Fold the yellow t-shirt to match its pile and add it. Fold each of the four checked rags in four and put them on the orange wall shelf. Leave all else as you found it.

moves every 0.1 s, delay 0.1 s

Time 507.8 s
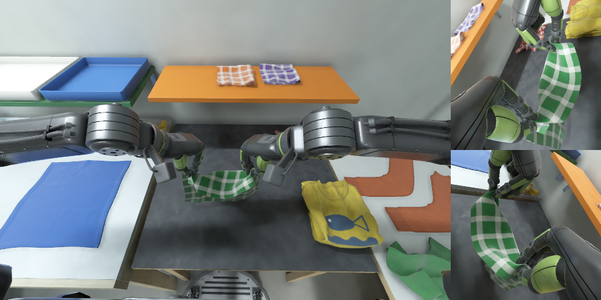C549 R519593310500600500431500572000t516541623i523554625m506551624r490543556l478542551e613549286 L480592311499600500428499430000t515465626i523453625m508452626r490458556l478458551e387550285

R500503502 L500503502
R500507505 L500507505
R500511509 L500511509
R501514512 L500514512
R501515514 L500515514
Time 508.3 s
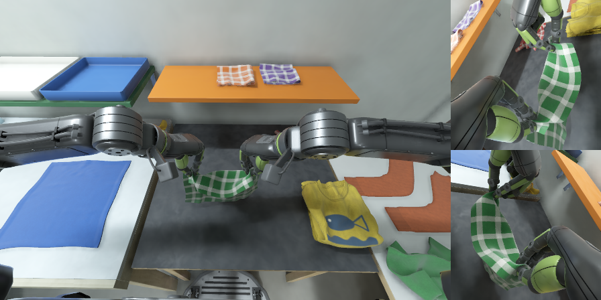C549 R519598314500600500431500572000t516541623i523554625m506551624r490543556l478542551e612552286 L480597315499600500428499430000t515465626i523453625m508452626r490458556l478458551e387553285

R501514514 L500513514
R501512515 L500512515
R501511516e498502502 L500512516
R501511517 L501511517
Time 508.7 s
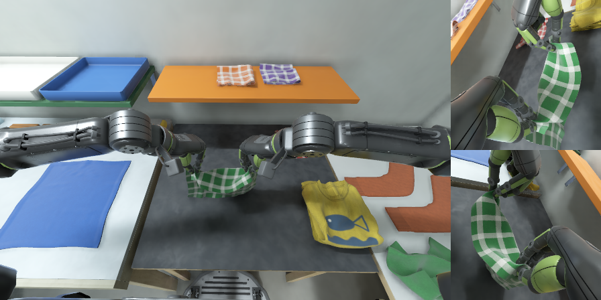C549 R519603320500600500430500572000t516541623i523554625m506551624r490543556l478542551e612554287 L480602321499600500428499430000t515465626i523453625m508452626r490458556l478458551e388556286

R500510517 L500510517
R500511517 L500511517
R501510517 L500511517
R501510517 L501510517
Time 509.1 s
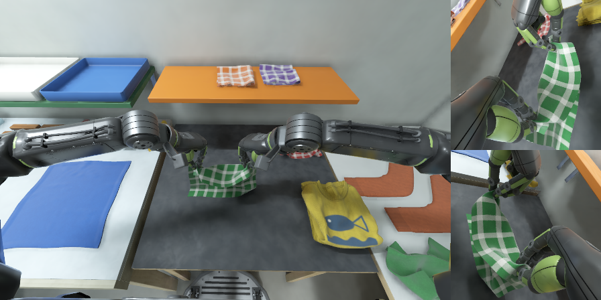C549 R519609329500600500430500572000t516541623i523554625m506551624r490543556l478542551e610557288 L480609330499600500428499431000t515465626i523453625m508452626r490458556l478458551e391559288

R501511517 L500510517
R500511516 L500511516
R501512516 L500512516
R500512516 L500512516e507503506
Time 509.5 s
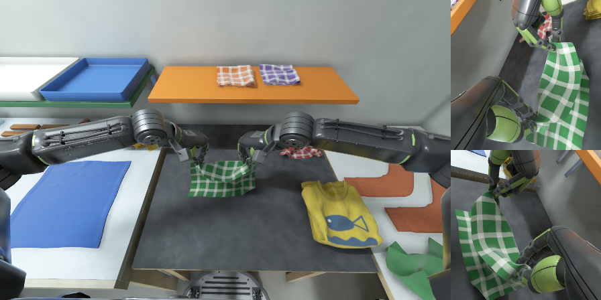C549 R519614336500600500430500572000t516541623i523554625m506551624r490543556l478542551e607559290 L480613336499600500428499430000t515465626i523453625m508452626r490458556l478458551e393562290

R501512516 L500513516e507503506
R501512515 L501512516
R501512515t501514494 L501512515
R500512516 L500512515
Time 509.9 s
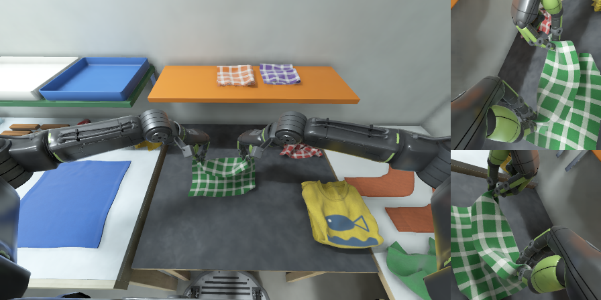C549 R519619343500600500430500572000t516541623i523554625m506551624r490543556l478542551e605562292 L480618344499600500428499430000t515465626i523453625m508452626r490458556l478458551e396563292

R501512516 L500512516
R500511516e491503506 L501511516
R501510517e491502506 L500510517
R501508518e489503507 L500509517
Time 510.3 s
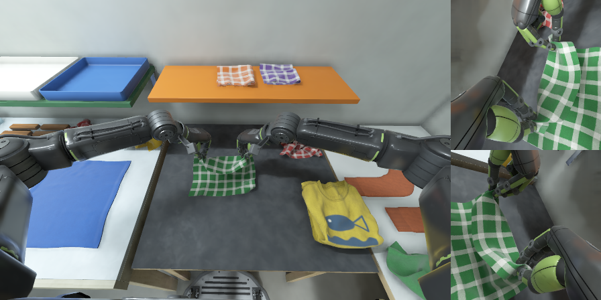C549 R519625352500600500430500572000t516541623i523554625m506551624r490543556l478542551e601564294 L481625352500600500428499430000t515465626i523453625m508452626r490458556l478458551e400565294

R501508517 L500508517
R500506514 L501505514
R500504510 L500503510
R500501505 L500501505
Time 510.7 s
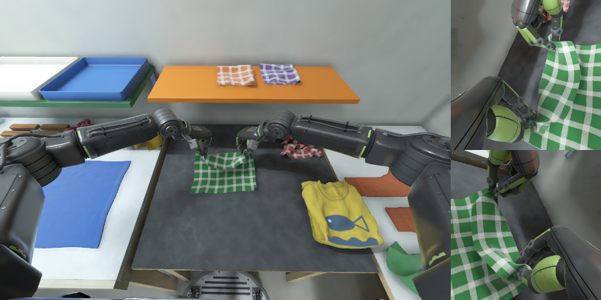C549 R520629358500600500430500572000t516541623i523554625m506551624r490543556l478542551e597565296 L481628359499600500428499430000t515465626i523453625m508452626r490458556l478458551e404567296

hold
hold
R500499498500501500500
hold
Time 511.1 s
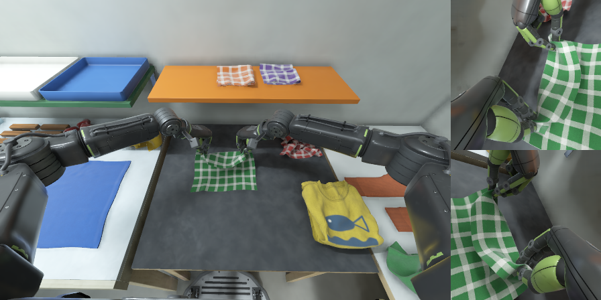C549 R520629359500600500430500572000t516541623i523554625m506551624r490543556l478542551e597565296 L481628359500600500428500430000t515465626i523453625m508452626r490458556l478458551e404567297

hold
R500499496 L500499495
R500499493499499499500 L500499491499500501500
R499500490498499498500 L500500487498499502500
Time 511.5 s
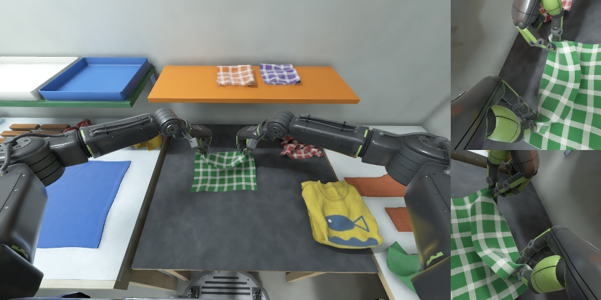C549 R520629357501600499431501572000t516541623i523554625m506551624r490543556l478542551e597565296 L480628358499600499428499430000t515465626i523453625m508452626r490458556l478458551e403567296

R499500488498499498500 L500500485498499502500
R499502486498499497500 L500502485498499502500
R499502486497499497500 L500503484497499502500
R499503486497499497500 L500503484497499503500e500497501
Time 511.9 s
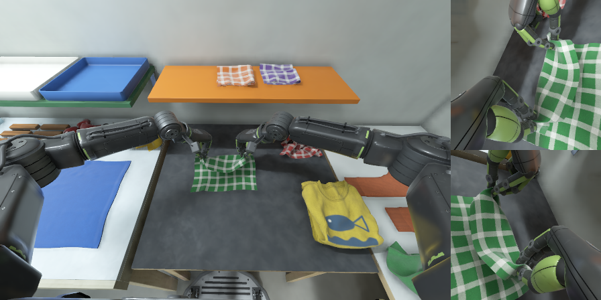C549 R519630353504600497430505571000t516541623i523554625m506551624r490543556l478542551e598565296 L480629352496600497429495429000t515465626i523453625m508452626r490458556l478458551e402567295

R498503486496499497500 L500504485496499504500
R499505486495499496500 L500504485495500505500
R499506486495499495500 L500506485495500505500
R499507486496499495500 L501507486495499504500
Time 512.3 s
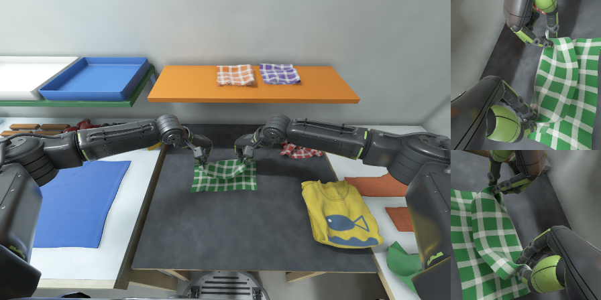C549 R519632347510599490429514570000t516541623i523554625m506551624r490543556l478542551e596565297 L480631346490599490431486429000t515465626i523453624m508452626r490458556l478458551e403566296

R499507487496499495500 L501508486495499504500
R499509488495500495500 L501508487495500505500
R499510489495500495500e491499505 L501509489496500505500
R499511490495500495500 L500511490496500505500
